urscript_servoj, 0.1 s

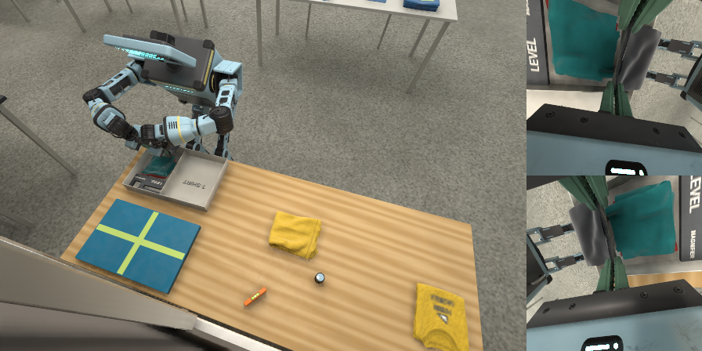R joints 124 17 -79 83 108 -99 -19, 499 -28 117, -28 15 -95, 96 -1 -29, 4. L joints 136 23 -97 86 120 -90 -28, 497 69 114, -29 -13 -95, -96 1 30, 4. Torso joints 315. Base. Camera 1105 800 1136, -51 -18 -84, -31 95 -2
servoj([2.1575, 0.2999, -1.3839, 1.4461, 1.8855, -1.7276, -0.3328]) # right
rq_move(246) # right
servoj([2.3656, 0.4032, -1.6981, 1.5078, 2.1016, -1.5628, -0.4800]) # left
rq_move(245) # left
set_torso([0.315])
set_base([0.000, 0.000, 0.0000])

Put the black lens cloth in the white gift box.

servoj([2.1327, 0.2628, -1.3948, 1.3249, 1.8764, -1.7459, -0.4152]) # right
rq_move(255) # right
servoj([2.3234, 0.3652, -1.7024, 1.4008, 2.0929, -1.5868, -0.5440]) # left
rq_move(248) # left
